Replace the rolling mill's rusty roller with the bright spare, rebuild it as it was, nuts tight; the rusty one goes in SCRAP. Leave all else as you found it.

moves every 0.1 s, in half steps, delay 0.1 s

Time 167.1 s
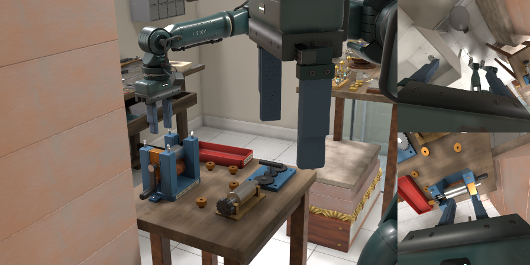C521 R471603517500600500440500420038e535542556 L517544347500600500488500599110e591494339

R495558489
R500534500
hold
hold
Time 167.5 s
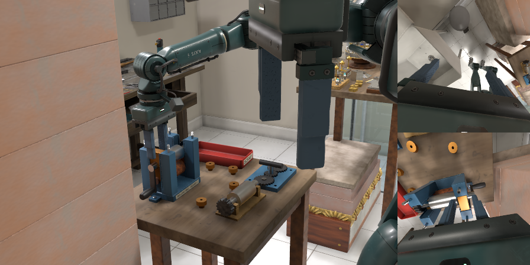C521 R469615512501600500447500415038e532547550 L517544348500600500488500599110e591494339

hold
hold
R500500500500500500462
hold
R500500500
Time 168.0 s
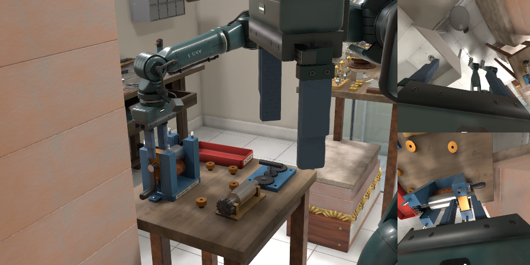C521 R469615512500600500446500416030e533547551 L517544348500600500488500599110e591494339

hold
hold
hold
R500484500
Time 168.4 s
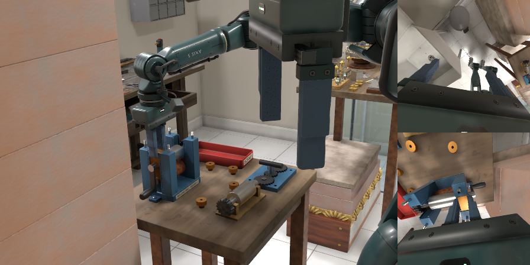C521 R469615512500600500446500416020e533547551 L517544348500600500488500599110e591494339

R500456500
R500432498
R503420496
R515430480500484500500
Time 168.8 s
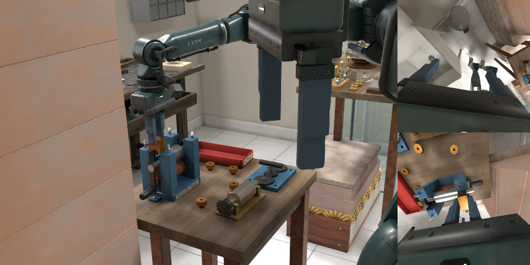C521 R469607512500600500446500416020e533543552 L517544348500600500488500599110e591494339

R533456454500456500500
R545496438500428500500e500492498
R550536432500408500500e495506493
R548566434500398500500
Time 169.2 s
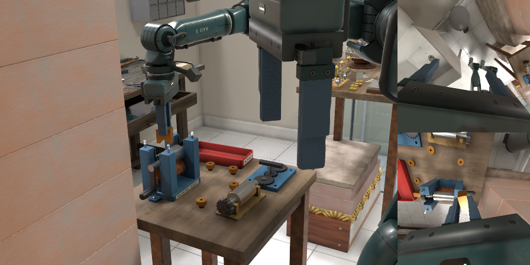C521 R477599502500600500485500401020e533539552 L517544347500600500488500599110e591494339

R545582440500394500500
R540588447500394500500
R537592453500394500500
R530592462500414500500
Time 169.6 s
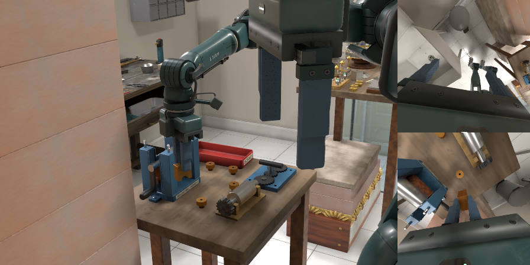C521 R486617489500600500561501421020e531546549 L517544348500600500488500599110e591494339

R520594473500450500500
R510580485500478500500
R505556495
R500530498
